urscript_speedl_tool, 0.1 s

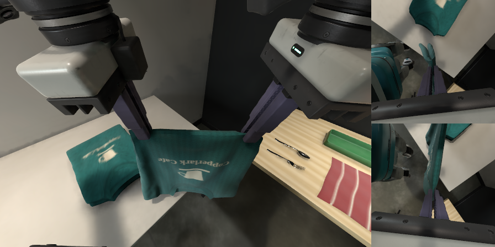R 129 187 161, -6 99 13, 3 -12 99, 6. L -85 187 169, 7 99 12, 3 -12 99, 7. Base. Camera 573, 0 70 71, 100 0 0

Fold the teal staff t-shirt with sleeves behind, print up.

speedl(in_tool([0.000, 0.000, 0.000, 0.00, 0.00, 0.00]), a=5) # right
rq_move(240) # right
speedl(in_tool([0.000, 0.000, 0.000, 0.00, 0.00, 0.00]), a=5) # left
rq_move(240) # left
set_base([-0.048, -0.006, -0.64])
